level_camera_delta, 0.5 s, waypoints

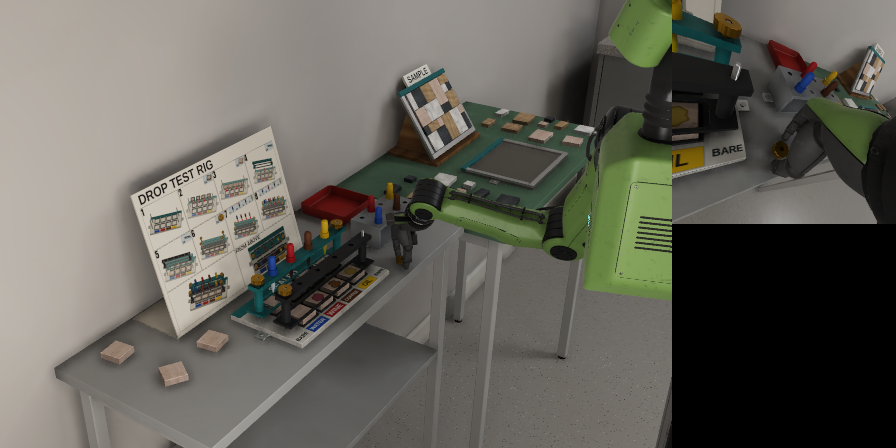R 146 967 1646, 0 100 0, -26 0 97, 22, tips 16 21 124, 15 73 125, 6 42 71, -10 40 63. Base. Camera 972, 0 47 88, 100 0 0

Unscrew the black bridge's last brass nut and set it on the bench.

R499477500500505500516t500488500i500512500m500501503r500500503 B500500500
